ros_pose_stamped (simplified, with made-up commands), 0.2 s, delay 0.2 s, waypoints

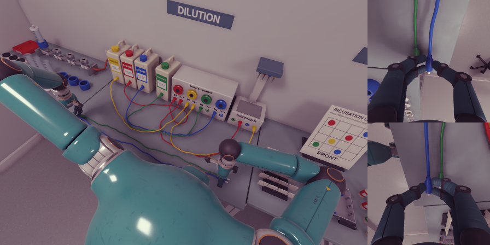R 294 -88 54, 5 -13 -99, 99 13 4, 8, tips 0 -13 144, 12 13 146, -12 12 146. L 186 708 55, 4 14 -99, -99 -14 -6, 9, tips 0 14 145, 12 -12 147, -12 -11 146. Base. Camera -85 -55 784, 58 28 -76, 52 -85 8
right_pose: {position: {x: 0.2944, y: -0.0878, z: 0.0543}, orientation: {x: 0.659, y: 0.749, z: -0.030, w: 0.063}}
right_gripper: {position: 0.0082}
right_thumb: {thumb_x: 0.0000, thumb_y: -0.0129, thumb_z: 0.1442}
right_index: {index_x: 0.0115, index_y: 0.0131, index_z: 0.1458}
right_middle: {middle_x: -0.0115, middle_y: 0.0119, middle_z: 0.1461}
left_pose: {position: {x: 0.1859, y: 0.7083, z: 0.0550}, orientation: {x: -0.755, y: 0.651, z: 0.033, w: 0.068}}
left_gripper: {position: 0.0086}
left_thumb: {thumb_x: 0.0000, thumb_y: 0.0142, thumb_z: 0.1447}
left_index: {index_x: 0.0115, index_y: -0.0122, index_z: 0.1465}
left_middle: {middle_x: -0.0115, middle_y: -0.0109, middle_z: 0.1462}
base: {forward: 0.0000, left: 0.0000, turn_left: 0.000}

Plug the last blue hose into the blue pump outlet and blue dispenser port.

right_pose: {position: {x: 0.2997, y: -0.0872, z: 0.0592}, orientation: {x: 0.659, y: 0.749, z: -0.030, w: 0.063}}
right_gripper: {position: 0.0000}
right_thumb: {thumb_x: 0.0000, thumb_y: 0.0168, thumb_z: 0.1258}
right_index: {index_x: 0.0115, index_y: -0.0099, index_z: 0.1338}
right_middle: {middle_x: -0.0115, middle_y: -0.0131, middle_z: 0.1333}
left_pose: {position: {x: 0.1906, y: 0.7087, z: 0.0602}, orientation: {x: -0.755, y: 0.651, z: 0.032, w: 0.067}}
left_gripper: {position: 0.0000}
left_thumb: {thumb_x: 0.0000, thumb_y: -0.0072, thumb_z: 0.1344}
left_index: {index_x: 0.0115, index_y: 0.0069, index_z: 0.1377}
left_middle: {middle_x: -0.0115, middle_y: 0.0057, middle_z: 0.1385}
base: {forward: -0.0001, left: -0.0004, turn_left: 0.000}
